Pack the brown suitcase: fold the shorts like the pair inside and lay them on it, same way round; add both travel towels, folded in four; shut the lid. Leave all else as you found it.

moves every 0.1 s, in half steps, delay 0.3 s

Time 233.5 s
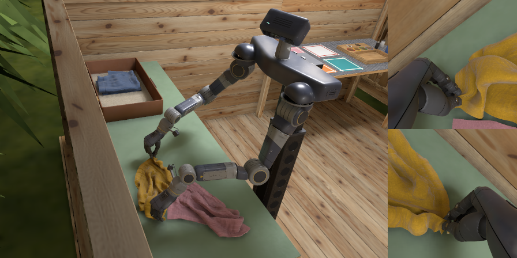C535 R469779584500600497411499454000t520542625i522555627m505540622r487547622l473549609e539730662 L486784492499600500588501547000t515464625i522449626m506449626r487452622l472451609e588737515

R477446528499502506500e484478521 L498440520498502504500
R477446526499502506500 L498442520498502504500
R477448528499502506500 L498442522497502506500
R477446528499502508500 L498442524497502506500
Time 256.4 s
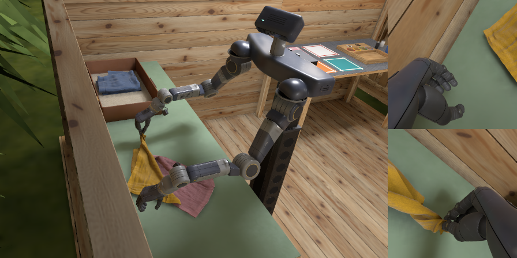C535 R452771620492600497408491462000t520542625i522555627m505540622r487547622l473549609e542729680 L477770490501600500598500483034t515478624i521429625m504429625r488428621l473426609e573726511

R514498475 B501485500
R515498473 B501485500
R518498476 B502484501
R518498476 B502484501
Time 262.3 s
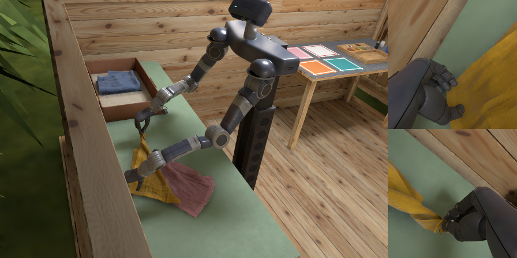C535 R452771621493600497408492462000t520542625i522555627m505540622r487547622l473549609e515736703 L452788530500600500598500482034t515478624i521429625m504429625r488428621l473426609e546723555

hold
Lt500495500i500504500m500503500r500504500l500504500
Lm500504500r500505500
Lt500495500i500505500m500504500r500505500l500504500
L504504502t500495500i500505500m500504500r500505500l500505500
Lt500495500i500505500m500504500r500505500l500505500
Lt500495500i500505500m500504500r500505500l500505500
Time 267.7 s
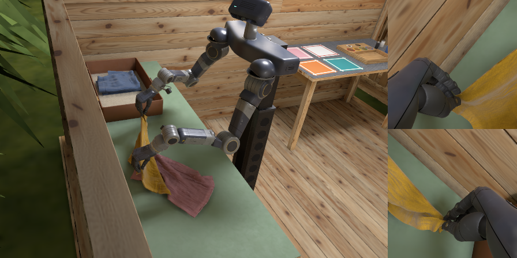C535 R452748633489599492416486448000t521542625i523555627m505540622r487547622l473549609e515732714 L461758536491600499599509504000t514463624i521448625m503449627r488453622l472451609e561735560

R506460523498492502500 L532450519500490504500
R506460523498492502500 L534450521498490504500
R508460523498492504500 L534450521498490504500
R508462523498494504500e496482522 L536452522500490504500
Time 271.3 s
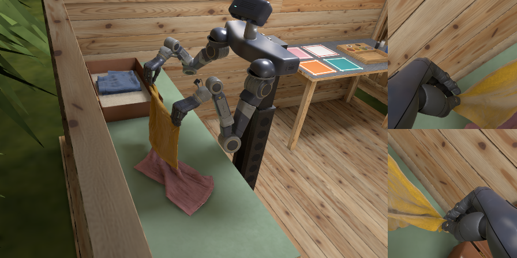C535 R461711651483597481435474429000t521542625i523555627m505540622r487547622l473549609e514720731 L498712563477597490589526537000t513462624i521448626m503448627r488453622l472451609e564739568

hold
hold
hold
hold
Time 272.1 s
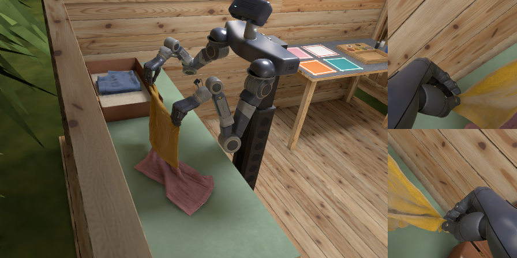C535 R461711651483597481435474429000t521542625i523555627m505540622r487547622l473549609e514720731 L498712563477597490589526537000t513462624i521448626m503448627r488453622l472451609e564739568

B495492500
B488482500
R503498508 B480472500
B474463500
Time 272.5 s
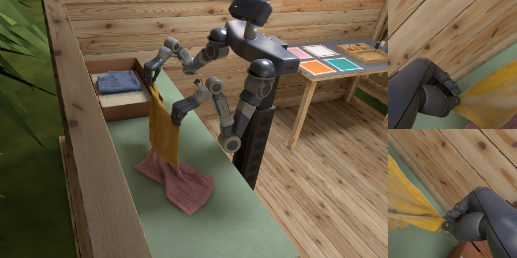C535 R461711651483597481435474429000t521542625i523555627m505540622r487547622l473549609e514720731 L498712563477597490589525537000t513462624i521448626m503448627r488453622l472451609e564739569

B470456499
B467451499
L500500500 B465449500
B465449500
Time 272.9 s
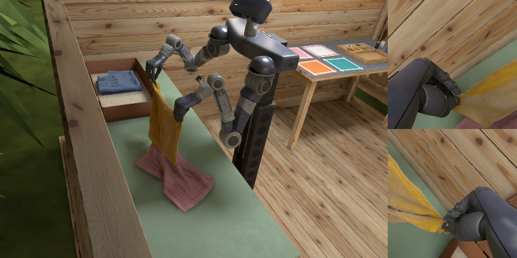C535 R464711668483597481435474429000t521542625i523555627m505540622r487547622l473549609e519720751 L502712579476597490589526537000t513462624i521448626m503448627r488453622l472451609e568739588

B466451499
B469455499
B473460500
B478468500
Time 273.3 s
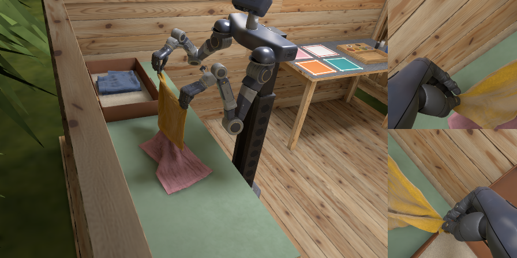C535 R469712692483597481435474429000t521542625i523555627m505540622r487547622l473549609e523720771 L506712603477597490589526537000t513462624i521448626m503448627r488453622l472451609e572739609

B485477500
B492488500
hold
hold
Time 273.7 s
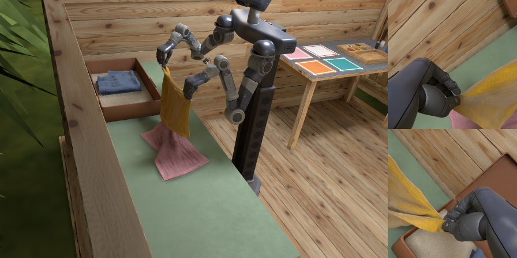C535 R474712716483597481435474429000t521542625i523555627m505540622r487547622l473549609e527720795 L511712627476597490589526537000t513462624i521448626m503448627r488453622l472451609e577739633

hold
hold
hold
hold
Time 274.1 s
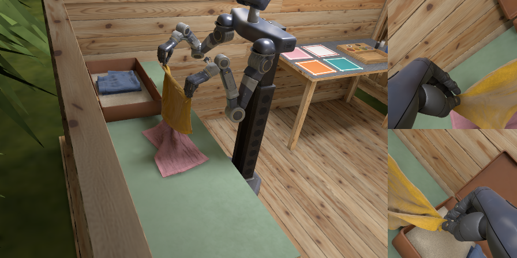C535 R474712716483597481435474429000t521542625i523555627m505540622r487547622l473549609e527720796 L511712628477597490589525537000t513462624i521448626m503448627r488453622l472451609e577739634

hold
hold
hold
hold
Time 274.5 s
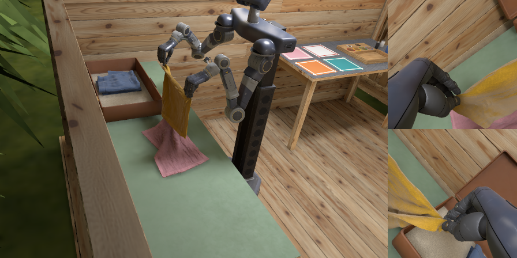C535 R474711717483597481435474429000t521542625i523555627m505540622r487547622l473549609e528720796 L511712628476597490589526537000t513462624i521448626m503448627r488453622l472451609e577739634

hold
hold
hold
hold
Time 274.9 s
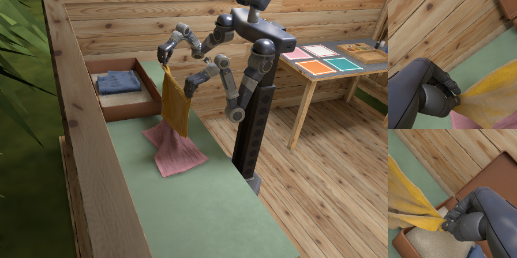C535 R474712717483597481435474429000t521542625i523555627m505540622r487547622l473549609e528720796 L511712628477597490589525537000t513462624i521448626m503448627r488453622l472451609e577739634

hold
hold
hold
hold
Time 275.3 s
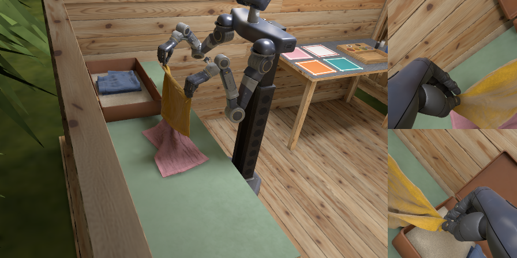C535 R474711717483597481435474429000t521542625i523555627m505540622r487547622l473549609e528720796 L511712628476597490589526537000t513462624i521448626m503448627r488453622l472451609e577739634

hold
hold
hold
hold
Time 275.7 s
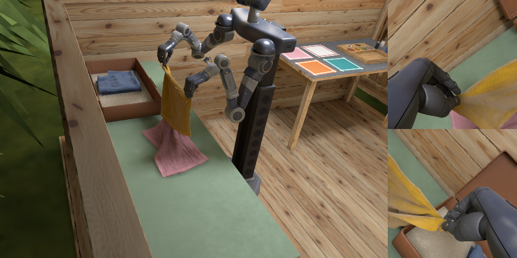C535 R474711717483597481435474429000t521542625i523555627m505540622r487547622l473549609e528720796 L511712628477597490589526537000t513462624i521448626m503448627r488453622l472451609e577739634

hold
hold
hold
L502498500
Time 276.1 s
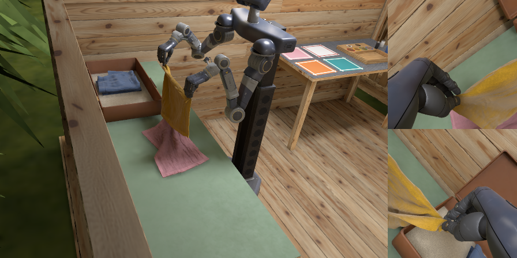C535 R474711717483597481435474429000t521542625i523555627m505540622r487547622l473549609e528720796 L511712628477597490589526537000t513462624i521448626m503448627r488453622l472451609e577739634

R502498502 L500498502
R500498504 L500500502 B499501500
R498498504 L498500504 B498502501
R496498504 L496498504 B497503501
R495498506 L493498505 B497504501
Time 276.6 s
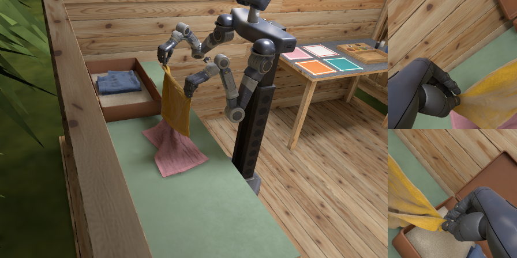C535 R474712717483597481435474429000t521542625i523555627m505540622r487547622l473549609e528720796 L511712628477597490589525537000t513462624i521448626m503448627r488453622l472451609e577739633

R493498507 L491498507 B496505501
R491498509500502500500 L489498507500502500500 B496506502
R489498509 L487500507 B495506502
R487498511 L485500509 B495506502
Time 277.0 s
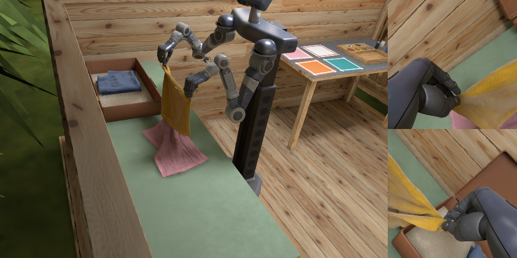C535 R474712717483597481435474429000t521542625i523555627m505540622r487547622l473549609e530720795 L511712628477597490589525537000t513462624i521448626m503448627r488453622l472451609e578739632

R487498513 L485498513 B494507502
R485498515 L483498514 B493508503
R485498515500502500500 L481498512 B493509503
R484498517 L481498512500502502500 B493509503
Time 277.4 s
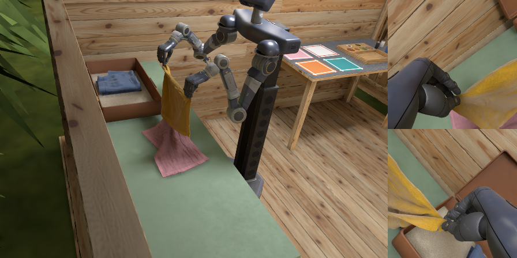C535 R474712717483597481435474429000t521542625i523555627m505540622r487547622l473549609e533720793 L511712628477597490589525537000t513462624i521448626m503448627r488453622l472451609e579738630

R482498516 L479500512 B492510503
R478498518 L474500516500502500500 B492510503
R478498520500502502500 L474498518 B491510503
R478498520 L474498518 B491511503
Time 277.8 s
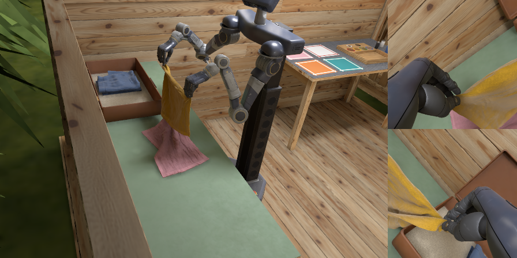C535 R474712717483597481435474429000t521542625i523555627m505540622r487547622l473549609e536719791 L511712628476597490589526537000t513462624i521448626m503448627r488453622l472451609e582736628

R478498520500502500500 L474498518500502500500 B491512503
R478498520e495488508 L472498517 B490512504
R476498520 L470500517 B490512504
R476498522502502500500 L472498517500502502500 B490512504
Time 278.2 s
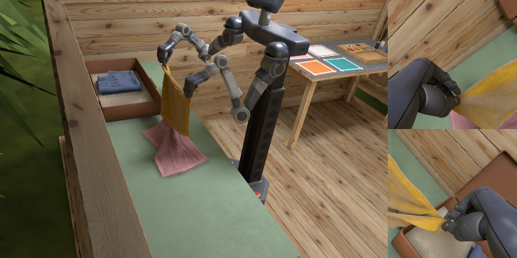C535 R473712717483597480435474429000t521542625i523555627m505540622r487547622l473549609e540719789 L511712628477597490589525537000t513462624i521448626m503448627r488453622l472451609e583735626

R474498522 L470498519 B490513504
R474498522500502502500 L468500519 B489513504
R474498522 L470498521500502500500 B489513504
R476498524500502500500 L470498519 B489513504
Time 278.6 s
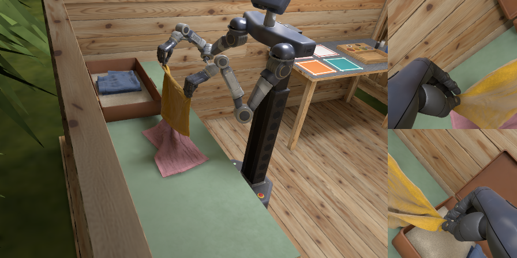C535 R473712717483597481435475429000t521542625i523555627m505540622r487547622l473549609e544716786 L511712628476597490589526537000t513462624i521448626m503448627r488453622l472451609e586733623

R474496524500502500500 L470498521 B489513504
R474496522 L470498519502502502500 B489513504
R474498522500502502500 L468498519 B490513504
R474498522e491486505 L470500519500502500500 B490513504
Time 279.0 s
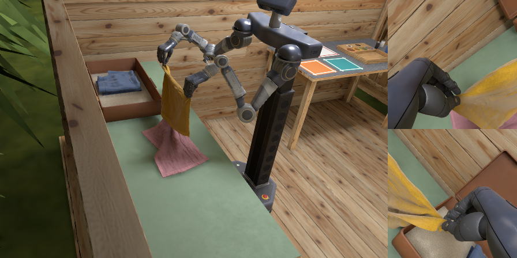C535 R474712717483597481434474429000t521542625i523555627m505540622r487547622l473549609e548715782 L511712628477597490589525537000t513462624i521448626m503448627r488453622l472451609e589730621

R474498522502502500500 L470498519 B490513504
R476498522 L470498519 B489513504
R476498520500502500500 L472498519 B490512504
R478496522 L474498518500502502500 B490512504
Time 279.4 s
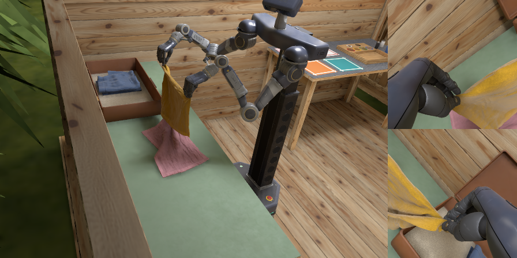C535 R473712717483597481435474429000t521542625i523555627m505540622r487547622l473549609e552713778 L511712628477597490589525537000t513462624i521448626m503448627r488453622l472451609e593727619

R478496522 L472498517 B490512503
R478498518500502502500 L472498515500502500500 B491511503
R478498518 L476498516 B491510503
R478498518500502500500 L476498516 B491510504
